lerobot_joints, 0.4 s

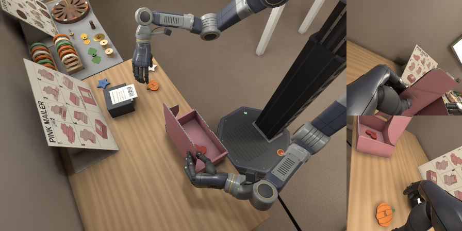R joints 49 48 -30 65 57 -92 -65, 542 -375 100, 0 -1 -100, 65 76 0, 82, tips 15 -2 124, 21 95 126, 4 95 125, -12 96 122, -27 94 107. L joints 8 28 3 70 77 -67 6, 603 76 183, -2 -99 -17, -100 2 0, 3, tips 14 -29 124, 21 -47 125, 4 -47 125, -12 -47 121, -28 -49 109. Torso joints 598. Base. Camera 728 247 832, -21 -44 -87, -87 50 -5
{"right_j1.pos": 49.0, "right_j2.pos": 47.8, "right_j3.pos": -29.9, "right_j4.pos": 64.5, "right_j5.pos": 57.0, "right_j6.pos": -92.1, "right_j7.pos": -64.6, "right_grip.pos": 85, "right_thumb_x.pos": 15.2, "right_thumb_y.pos": -2.0, "right_thumb_z.pos": 124.3, "right_index_x.pos": 20.8, "right_index_y.pos": 94.9, "right_index_z.pos": 125.5, "right_middle_x.pos": 3.5, "right_middle_y.pos": 94.8, "right_middle_z.pos": 125.4, "right_ring_x.pos": -12.1, "right_ring_y.pos": 95.8, "right_ring_z.pos": 121.8, "right_little_x.pos": -27.1, "right_little_y.pos": 94.2, "right_little_z.pos": 107.0, "left_j1.pos": 8.2, "left_j2.pos": 28.2, "left_j3.pos": 3.4, "left_j4.pos": 69.6, "left_j5.pos": 76.7, "left_j6.pos": -66.8, "left_j7.pos": 5.6, "left_grip.pos": 3, "left_thumb_x.pos": 13.6, "left_thumb_y.pos": -29.3, "left_thumb_z.pos": 124.4, "left_index_x.pos": 20.9, "left_index_y.pos": -47.2, "left_index_z.pos": 124.5, "left_middle_x.pos": 3.8, "left_middle_y.pos": -46.7, "left_middle_z.pos": 124.8, "left_ring_x.pos": -12.3, "left_ring_y.pos": -47.2, "left_ring_z.pos": 121.3, "left_little_x.pos": -27.7, "left_little_y.pos": -48.6, "left_little_z.pos": 109.3, "t1.pos": 597.7, "forward.pos": 0.0, "left.pos": 0.0, "turn_left.pos": 0.0}

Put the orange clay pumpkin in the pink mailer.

{"right_j1.pos": 47.9, "right_j2.pos": 46.0, "right_j3.pos": -31.5, "right_j4.pos": 55.9, "right_j5.pos": 58.6, "right_j6.pos": -90.6, "right_j7.pos": -79.9, "right_grip.pos": 88, "right_thumb_x.pos": 15.2, "right_thumb_y.pos": -3.6, "right_thumb_z.pos": 124.3, "right_index_x.pos": 20.8, "right_index_y.pos": 96.4, "right_index_z.pos": 125.5, "right_middle_x.pos": 3.6, "right_middle_y.pos": 96.4, "right_middle_z.pos": 125.4, "right_ring_x.pos": -12.1, "right_ring_y.pos": 97.4, "right_ring_z.pos": 121.8, "right_little_x.pos": -28.1, "right_little_y.pos": 97.3, "right_little_z.pos": 105.8, "left_j1.pos": 8.1, "left_j2.pos": 28.1, "left_j3.pos": 3.4, "left_j4.pos": 69.5, "left_j5.pos": 76.7, "left_j6.pos": -66.7, "left_j7.pos": 5.6, "left_grip.pos": 0, "left_thumb_x.pos": 10.9, "left_thumb_y.pos": -43.4, "left_thumb_z.pos": 120.4, "left_index_x.pos": 20.3, "left_index_y.pos": -42.3, "left_index_z.pos": 123.3, "left_middle_x.pos": 4.8, "left_middle_y.pos": -38.9, "left_middle_z.pos": 120.1, "left_ring_x.pos": -12.6, "left_ring_y.pos": -46.1, "left_ring_z.pos": 120.7, "left_little_x.pos": -27.8, "left_little_y.pos": -48.6, "left_little_z.pos": 109.3, "t1.pos": 597.6, "forward.pos": 0.0, "left.pos": 0.0, "turn_left.pos": 0.0}
